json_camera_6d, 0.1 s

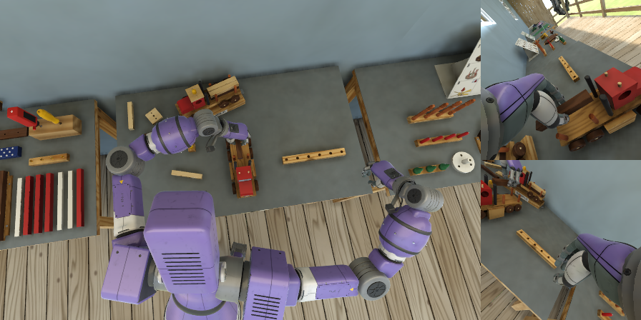R 455 64 956, 1 25 97, -35 -91 23, 15, tips 15 32 125, 24 62 126, 6 61 125, -10 41 66. L -8 -72 1074, 0 26 97, -99 14 -4, 16, tips 15 -31 124, 23 -61 125, 6 -61 125, -10 -43 56. Base. Camera 1181, 0 -25 -97
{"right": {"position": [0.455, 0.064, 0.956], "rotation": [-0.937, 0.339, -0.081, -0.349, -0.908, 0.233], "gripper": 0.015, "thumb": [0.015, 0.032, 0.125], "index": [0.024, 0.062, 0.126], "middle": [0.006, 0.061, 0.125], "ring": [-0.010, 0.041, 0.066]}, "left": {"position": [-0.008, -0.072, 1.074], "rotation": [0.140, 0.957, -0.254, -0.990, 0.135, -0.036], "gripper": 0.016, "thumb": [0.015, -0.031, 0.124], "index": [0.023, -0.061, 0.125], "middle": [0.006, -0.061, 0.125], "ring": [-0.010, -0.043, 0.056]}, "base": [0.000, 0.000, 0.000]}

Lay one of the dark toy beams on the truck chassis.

{"right": {"position": [0.454, 0.064, 0.956], "rotation": [-0.937, 0.339, -0.081, -0.349, -0.908, 0.233], "gripper": 0.016, "thumb": [0.015, 0.032, 0.125], "index": [0.024, 0.062, 0.126], "middle": [0.006, 0.062, 0.125], "ring": [-0.010, 0.041, 0.066]}, "left": {"position": [-0.009, -0.062, 1.113], "rotation": [0.142, 0.958, -0.248, -0.990, 0.139, -0.032], "gripper": 0.001, "thumb": [0.018, -0.051, 0.118], "index": [0.022, -0.050, 0.122], "middle": [0.005, -0.052, 0.120], "ring": [-0.010, -0.043, 0.056]}, "base": [0.000, 0.000, 0.000]}
